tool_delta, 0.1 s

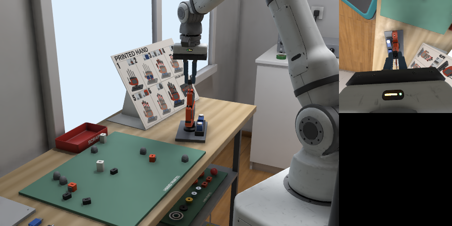R 69 386 1314, 1 100 -1, -99 1 14, 13. Base. Camera 600, 0 36 93, 100 0 0

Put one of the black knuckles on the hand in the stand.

R500500513500500500487 B500500500
